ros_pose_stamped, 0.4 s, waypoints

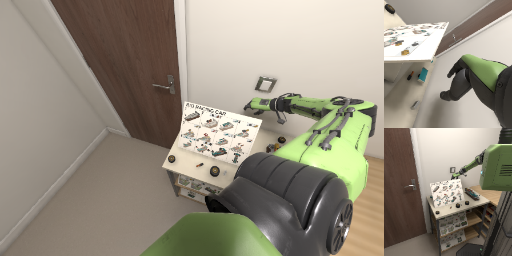R 360 -672 214, 36 -24 -90, 86 47 22, 29, tips 15 17 124, 15 77 126, 7 44 74, -10 40 66. Base. Head -38 52. Camera 108 -46 803, 49 -38 -79, -61 -79 0
pose: {position: {x: 0.3598, y: -0.6718, z: 0.2141}, orientation: {x: 0.516, y: 0.827, z: -0.006, w: 0.222}}
gripper: {position: 0.0288}
thumb: {thumb_x: 0.0145, thumb_y: 0.0167, thumb_z: 0.1245}
index: {index_x: 0.0147, index_y: 0.0774, index_z: 0.1258}
middle: {middle_x: 0.0065, middle_y: 0.0436, middle_z: 0.0738}
ring: {ring_x: -0.0098, ring_y: 0.0402, ring_z: 0.0660}
base: {forward: 0.0000, left: 0.0000, turn_left: 0.000}
head: {pan: -0.662, tilt: 0.908}

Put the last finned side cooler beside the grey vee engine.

pose: {position: {x: 0.3606, y: -0.6729, z: 0.1140}, orientation: {x: 0.516, y: 0.828, z: -0.006, w: 0.221}}
gripper: {position: 0.0285}
thumb: {thumb_x: 0.0147, thumb_y: 0.0165, thumb_z: 0.1245}
middle: {middle_x: 0.0065, middle_y: 0.0436, middle_z: 0.0739}
ring: {ring_x: -0.0099, ring_y: 0.0402, ring_z: 0.0658}
